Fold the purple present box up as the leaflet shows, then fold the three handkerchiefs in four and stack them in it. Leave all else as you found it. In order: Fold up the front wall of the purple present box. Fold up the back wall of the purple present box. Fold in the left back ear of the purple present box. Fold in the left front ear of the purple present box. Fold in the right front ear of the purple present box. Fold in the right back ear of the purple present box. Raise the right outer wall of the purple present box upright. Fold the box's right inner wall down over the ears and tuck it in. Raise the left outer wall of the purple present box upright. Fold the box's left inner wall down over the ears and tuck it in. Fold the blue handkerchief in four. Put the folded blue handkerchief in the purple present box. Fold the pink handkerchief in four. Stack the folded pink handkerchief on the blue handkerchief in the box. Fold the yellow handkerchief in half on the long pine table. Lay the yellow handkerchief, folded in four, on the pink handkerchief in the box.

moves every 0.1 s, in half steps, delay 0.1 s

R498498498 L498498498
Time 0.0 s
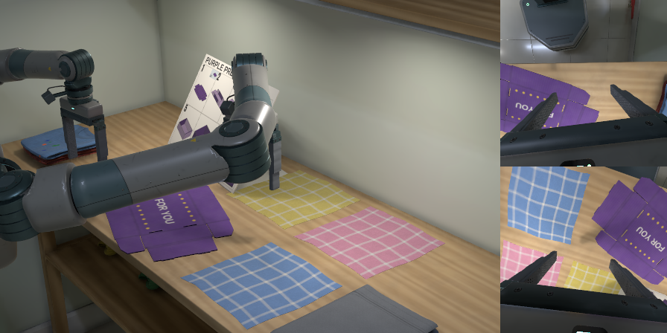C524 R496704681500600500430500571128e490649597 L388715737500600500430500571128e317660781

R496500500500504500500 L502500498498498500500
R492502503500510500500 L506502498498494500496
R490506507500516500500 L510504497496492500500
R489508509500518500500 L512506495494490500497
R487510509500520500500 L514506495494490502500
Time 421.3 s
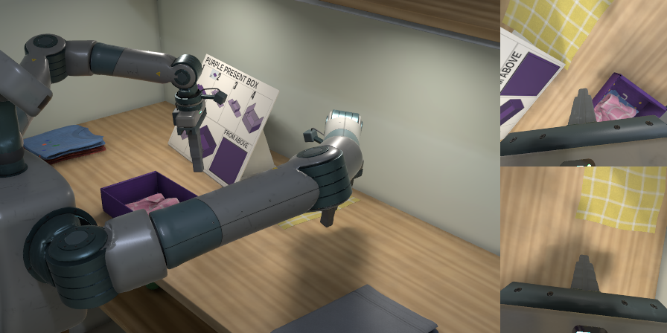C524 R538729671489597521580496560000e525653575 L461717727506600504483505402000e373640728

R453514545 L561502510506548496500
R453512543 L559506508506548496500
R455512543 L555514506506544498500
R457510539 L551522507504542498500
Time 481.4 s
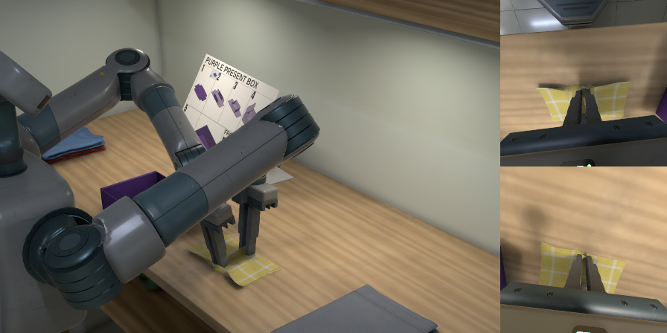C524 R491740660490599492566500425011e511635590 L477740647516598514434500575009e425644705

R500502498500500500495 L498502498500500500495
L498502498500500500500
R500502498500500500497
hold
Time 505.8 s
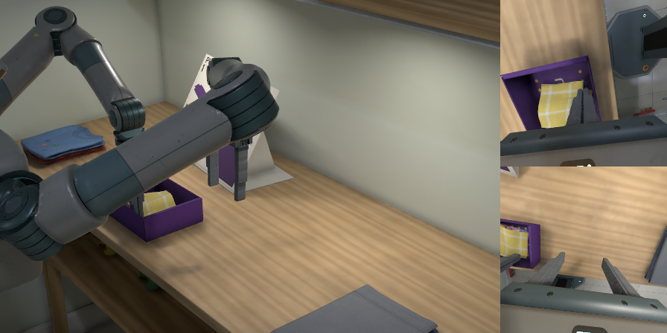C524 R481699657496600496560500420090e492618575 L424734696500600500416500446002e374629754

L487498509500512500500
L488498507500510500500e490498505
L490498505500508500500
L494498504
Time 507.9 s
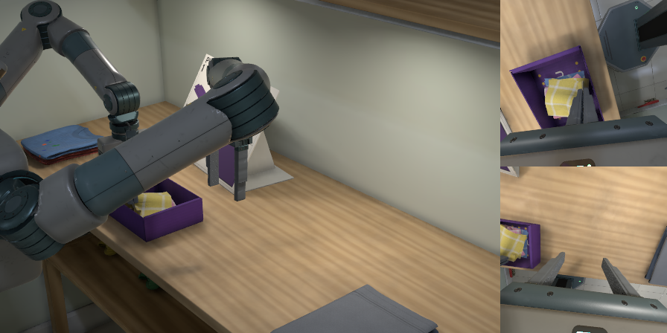C524 R481699657496600496560500420090e492618575 L421725701500600500411500454002e365625756

hold
hold
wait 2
L498502498
L498506498
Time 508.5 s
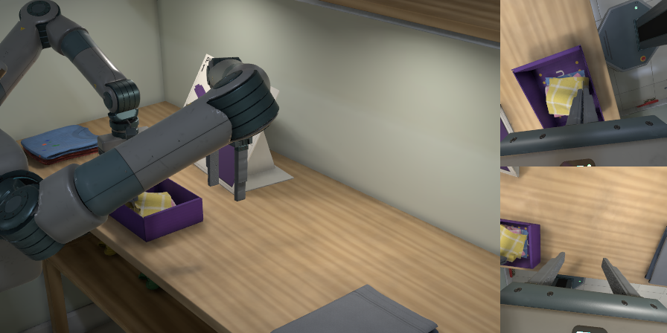C524 R481699657496600496560500420090e492618575 L421724701500600500411500454002e365625757

L500510496
L500514496502502498500
L500516496
L500518496e512506497
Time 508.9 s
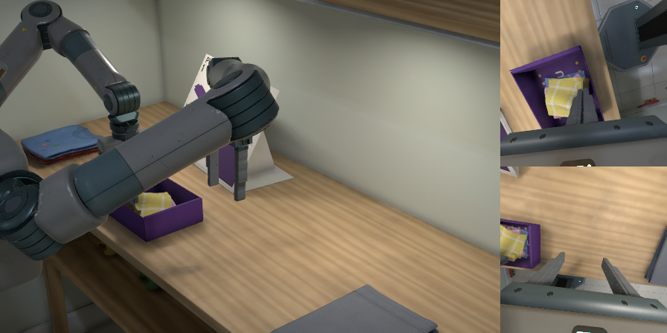C524 R481699657496600496560500420090e492618575 L421726701500600500411500455002e365626757

L500520496
L500522496
L498522496
L498522496500502500500
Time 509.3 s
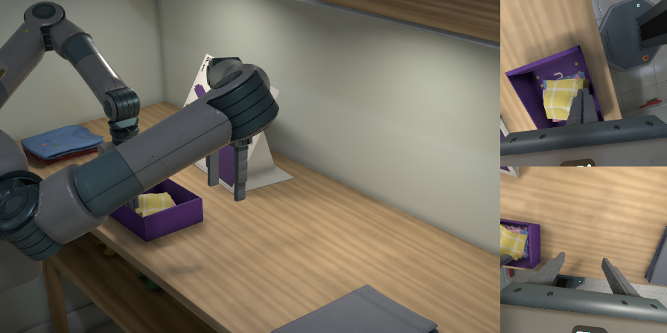C524 R481699657496600496560500420090e492618575 L421729700501600501411501455002e367627756

L496520498
L498516498
L498514498500502500500
L498510496
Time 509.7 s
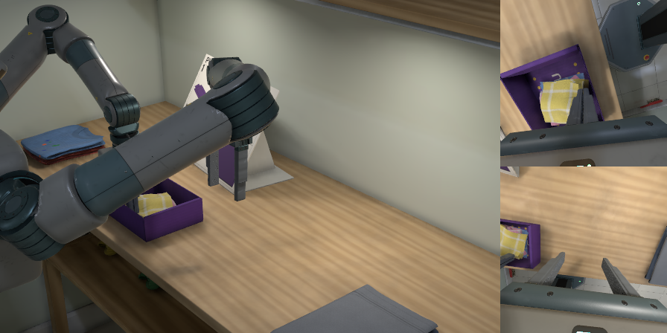C524 R481699657496600496560500420090e492618575 L421733700501600501410501456002e369629756

hold
L498502498
hold
hold
L500500500500500500510
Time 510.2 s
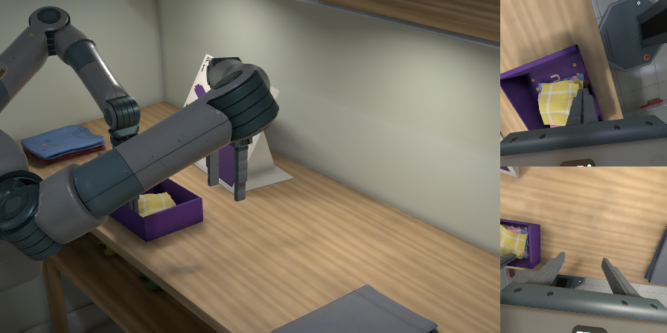C524 R481699657496600496560500420090e492618575 L421734700501600501410501456002e369630757

L500498500500500500518
L502496500
L504494502
L508494501
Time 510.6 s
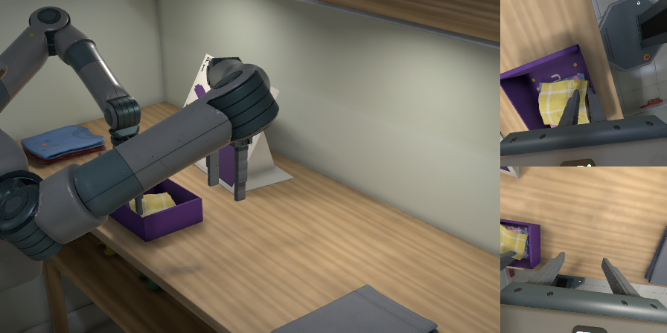C524 R481699657496600496560500420090e492618575 L421734700500600500410501456020e369630757

L508494503
L506492502
L502490502500500502503
L500484500
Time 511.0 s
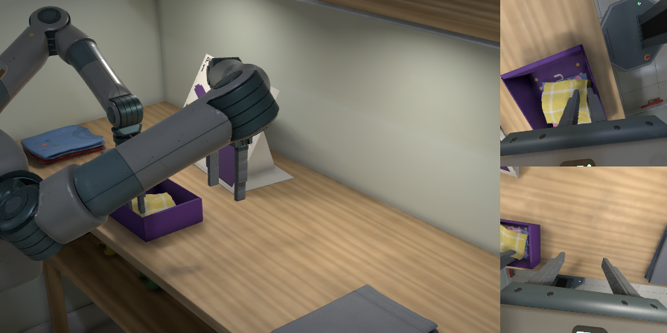C524 R481699657496600496560500420090e492618575 L423733700500600500410501456020e370630756

L500480500500500500500
L500472500
L500466500e488482497
L500458500e488478495
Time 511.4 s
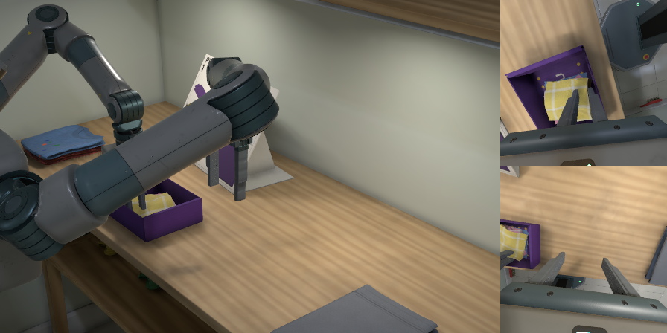C524 R481699657496600496560500420090e492618575 L423730701500600500410500456023e369628756

L500452502500502500503e484476495
L500448504500504500500e482478497
L500450506500506500504e480480499
L501452508500506500500e480482499
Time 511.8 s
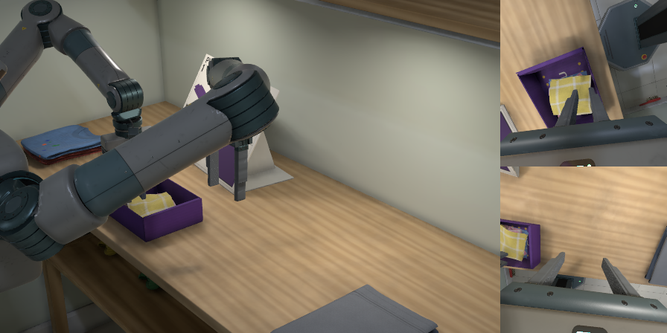C524 R481699657496600496560500420090e492618575 L423723701500600500410500457028e366624755

L499458508500506500500e482486499
L499464508e486488499
L499470508500504500500
hold
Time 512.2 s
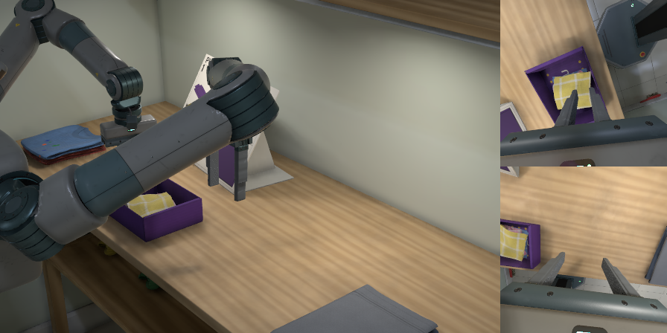C524 R481699657496600496560500420090e492619575 L423717702500600500408500460028e363621755

L498490502500502500503
hold
hold
hold
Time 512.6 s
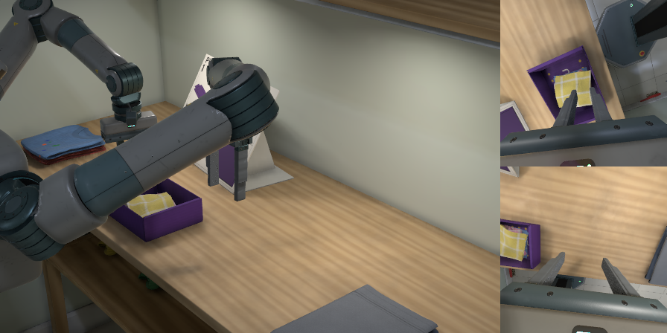C524 R481699657496600496560500420090e492618575 L423714703500600500408500461031e362621755

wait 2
L490488507500504500508
L483476517500508500519
L474464526500512500500
L468458532500514500514
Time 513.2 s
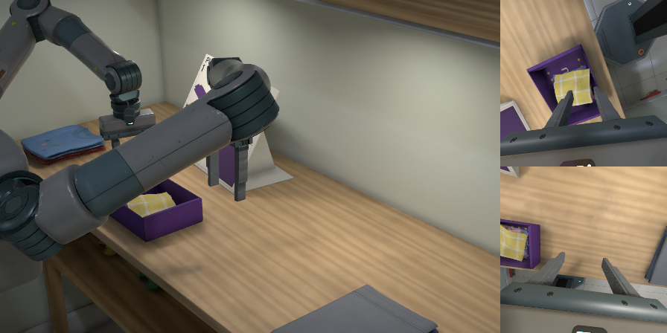C524 R481699657496600496560500420090e492618575 L422713705500600500407500463050e360620756

L461454539500516500500
L455454545500520500513
L448456556500522502500e417506524
L440458562500524502513e409512524
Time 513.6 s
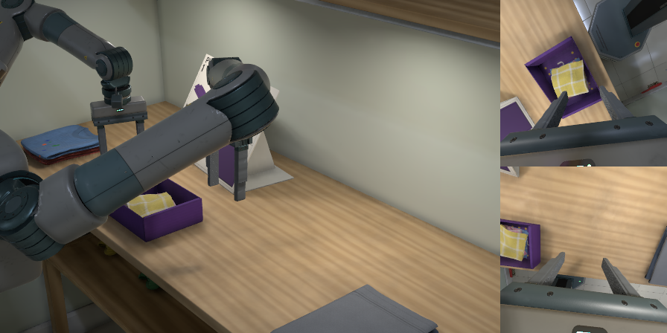C524 R481699657496600496560500420090e492618575 L417707710500600500404500470077e350620759

L432462569500524502500e399518525
L427464575500526500512e393528523
L423466579500526500500e389534522
L421470581500526500508e389540520
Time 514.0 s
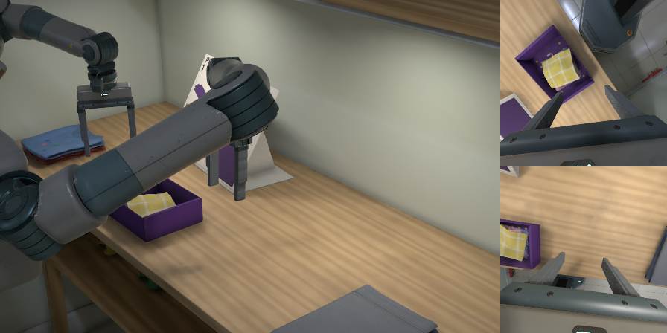C524 R481699657496600496560500420090e492618575 L406700722500600499401500485102e334623763

L421474581500526500500e395542513
L423478579502524502506
L427482573502522502500
L432484567502520502500
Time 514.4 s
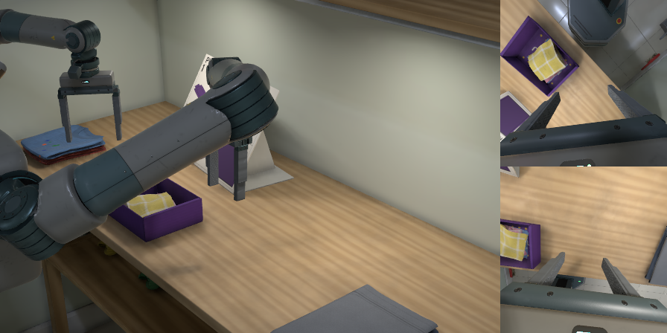C524 R481699657496600496560499420090e492619575 L394696735500600499400500500116e316629766

L440490560500518500500
L447492554500516500504
L453496547500514500500
L459496541502510502500
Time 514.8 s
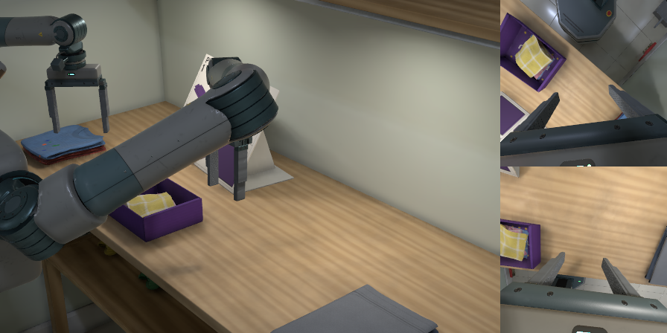C524 R481699657496600496560499420090e492619575 L384694745501600499400501510120e303637766

L472496526502508502500e474512498
L485496513
hold
hold
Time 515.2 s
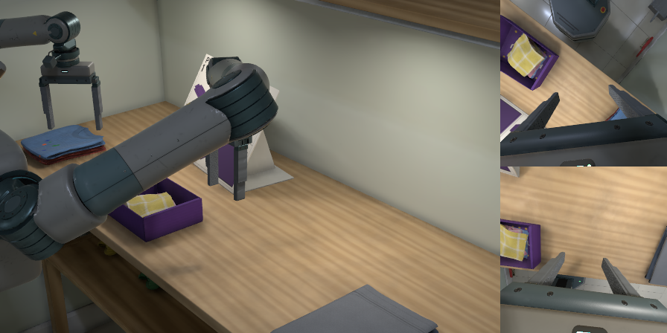C524 R481699657496600496560499420090e492618575 L380694750500600499401500514120e297640766

hold
hold
hold
L500498496
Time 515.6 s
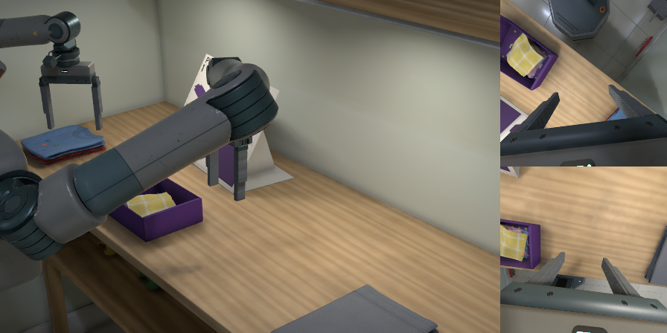C524 R481699657496600496560499420090e492618575 L380694750500600500401500514120e297640766

hold
hold
hold
hold
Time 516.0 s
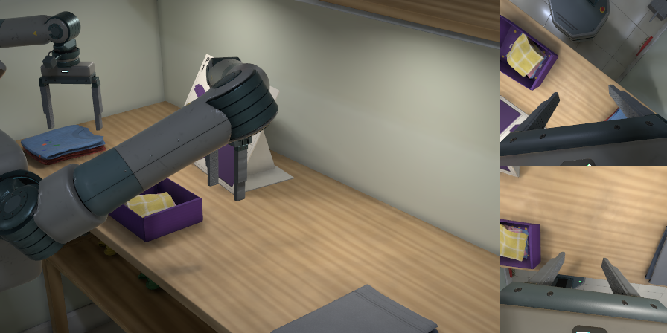C524 R481699657496600496560499420090e492618576 L380694750500600500401500514120e297640766

done
